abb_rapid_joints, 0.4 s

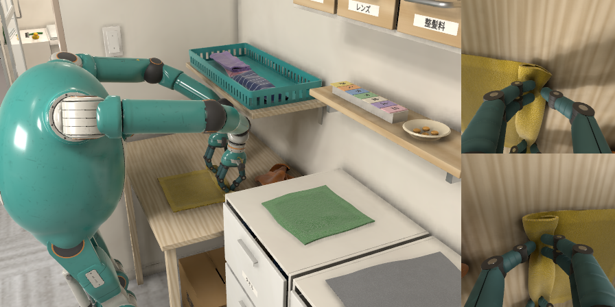R joints 89 25 -100 63 108 -67 -129, 484 -45 23, -17 5 -98, -98 1 17, 7, tips 0 -12 143, 12 12 145, -12 12 145. L joints 83 33 -92 64 -78 71 45, 498 110 23, -18 -5 -98, 98 0 -18, 8, tips 0 13 144, 12 -12 145, -12 -13 145. Torso joints 484. Base. Camera -68 -1414 868, 34 83 -43, 92 -39 -3
T_ROB_R: MoveAbsJ [89.0,25.2,-99.6,62.8,108.2,-66.6,-129.3], vmax, fine, tool0;
T_ROB_R: g_MoveTo 7.1;
T_ROB_R: Set_thumb [0.0,-12.2,143.5];
T_ROB_R: Set_index [11.5,12.1,145.0];
T_ROB_R: Set_middle [-11.5,11.8,145.2];
T_ROB_L: MoveAbsJ [83.5,33.0,-92.1,64.1,-77.7,71.1,44.9], vmax, fine, tool0;
T_ROB_L: g_MoveTo 8.1;
T_ROB_L: Set_thumb [0.0,12.8,144.4];
T_ROB_L: Set_index [11.5,-12.2,145.3];
T_ROB_L: Set_middle [-11.5,-12.5,145.5];
Set_torso [484.3];
Set_base [0.0,0.0,0.0];

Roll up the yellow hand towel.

T_ROB_R: MoveAbsJ [89.2,25.4,-99.6,63.5,108.0,-66.4,-128.7], vmax, fine, tool0;
T_ROB_R: g_MoveTo 0.0;
T_ROB_R: Set_thumb [0.0,-3.4,140.5];
T_ROB_R: Set_index [11.5,5.5,143.1];
T_ROB_R: Set_middle [-11.5,4.5,143.4];
T_ROB_L: MoveAbsJ [83.5,33.1,-92.1,64.5,-77.8,71.0,45.1], vmax, fine, tool0;
T_ROB_L: g_MoveTo 0.0;
T_ROB_L: Set_thumb [0.0,-0.6,138.7];
T_ROB_L: Set_index [11.5,-1.8,141.7];
T_ROB_L: Set_middle [-11.5,-2.2,142.0];
Set_base [-0.2,-0.1,0.0];
